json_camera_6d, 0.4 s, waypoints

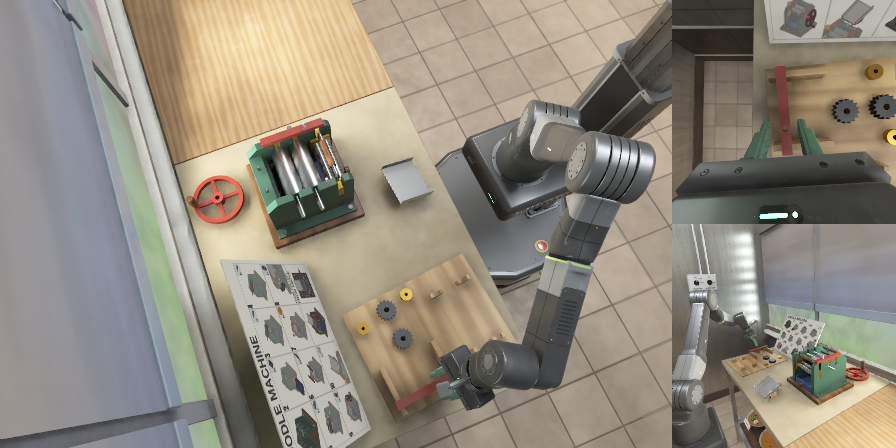R 226 342 987, -30 45 84, -45 -85 29, 38. Base. Camera 1144, -3 -31 -95
{"arm": {"position": [0.226, 0.342, 0.987], "rotation": [-0.840, 0.292, -0.457, -0.450, -0.846, 0.287], "gripper": 0.038}, "base": [0.000, 0.000, 0.000]}

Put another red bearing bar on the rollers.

{"arm": {"position": [0.201, 0.367, 1.024], "rotation": [-0.840, 0.287, -0.461, -0.450, -0.843, 0.295], "gripper": 0.038}, "base": [0.000, 0.000, 0.000]}
